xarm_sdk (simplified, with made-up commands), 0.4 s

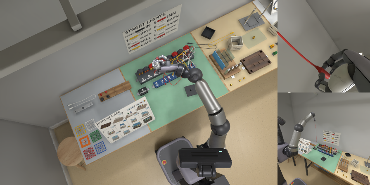R 599 -52 796, 99 8 7, -8 100 0, 0, tips 13 30 89, 16 47 91, 5 38 53, -9 36 47. Base. Camera 221 141 1687, 28 -4 -96, -45 -89 -9
arm.set_servo_cartesian([599.4, -52.2, 795.9, 0.3, 86.2, 5.0])
arm.set_gripper_position(0)
arm.move_thumb(13.2, 30.3, 88.9)
arm.move_index(16.0, 47.0, 90.9)
arm.move_middle(5.4, 37.8, 52.9)
arm.move_ring(-8.6, 36.4, 47.1)
base.move(0.0, 0.0, 0.0)

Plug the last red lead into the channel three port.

arm.set_servo_cartesian([599.3, -51.9, 796.0, 0.0, 86.2, 4.6])
arm.move_thumb(17.8, 47.6, 78.7)
arm.move_index(19.7, 28.1, 75.9)
arm.move_middle(5.4, 37.8, 52.8)
base.move(0.1, 0.2, 0.0)
